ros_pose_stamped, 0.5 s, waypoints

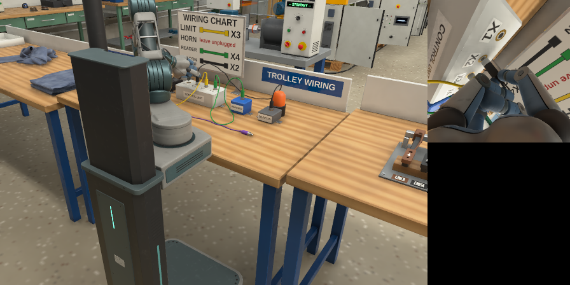R 593 309 980, 85 -19 -49, 48 -11 87, 0, tips 0 22 127, 11 0 158, 0 -18 95, -11 0 158. Base. Camera -718 -719 1468, 73 51 -46, 58 -82 0
pose: {position: {x: 0.5927, y: 0.3090, z: 0.9802}, orientation: {x: 0.676, y: 0.536, z: 0.316, w: 0.394}}
gripper: {position: 0.0000}
thumb: {thumb_x: 0.0000, thumb_y: 0.0225, thumb_z: 0.1272}
index: {index_x: 0.0105, index_y: 0.0000, index_z: 0.1580}
middle: {middle_x: 0.0000, middle_y: -0.0180, middle_z: 0.0951}
ring: {ring_x: -0.0111, ring_y: 0.0000, ring_z: 0.1580}
base: {forward: 0.0000, left: 0.0000, turn_left: 0.000}

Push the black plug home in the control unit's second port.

pose: {position: {x: 0.5914, y: 0.3093, z: 0.9575}, orientation: {x: 0.678, y: 0.538, z: 0.312, w: 0.392}}
thumb: {thumb_x: 0.0000, thumb_y: 0.0285, thumb_z: 0.1203}
index: {index_x: 0.0056, index_y: 0.0000, index_z: 0.1560}
middle: {middle_x: 0.0000, middle_y: -0.0235, middle_z: 0.0971}
ring: {ring_x: -0.0044, ring_y: 0.0000, ring_z: 0.1561}
base: {forward: 0.0000, left: 0.0000, turn_left: 0.001}
